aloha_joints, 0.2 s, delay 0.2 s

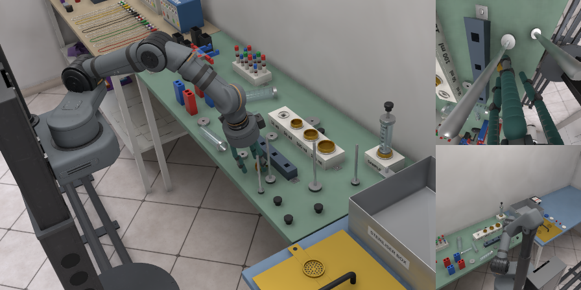R joints -54 104 63 70 5 52 -38, 521 -202 38, 22 9 -97, -60 -77 -21, 56. Torso joints 781. Base. Camera -51 -1293 1069, 31 73 -60, 87 -48 -13
[-0.945, 1.810, 1.101, 1.217, 0.094, 0.902, -0.667, 0.44, 0.781, 0.000, 0.000, 0.000]

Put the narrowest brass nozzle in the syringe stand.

[-0.946, 1.805, 1.128, 1.209, 0.111, 0.875, -0.663, 0.44, 0.781, 0.000, 0.000, 0.000]
